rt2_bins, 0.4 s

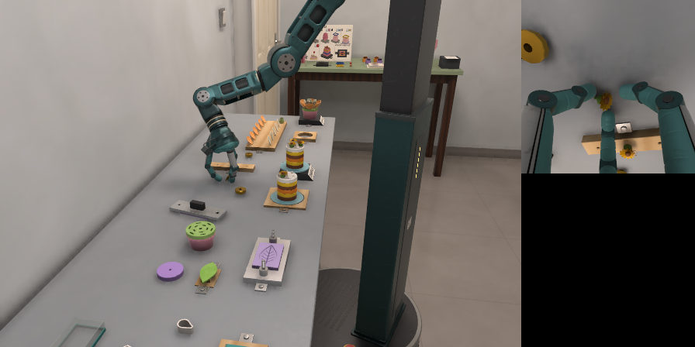R 330 287 17, -7 -5 -100, 92 -40 -4, 35, tips 0 -26 152, 21 12 152, -23 13 152. Base. Camera -411 1268 560, 49 -78 -40, -85 -53 -1

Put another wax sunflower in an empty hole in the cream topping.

0 132 130 128 133 120 89 184 128 127 128 129 129 128 127 129 128 128 128 128
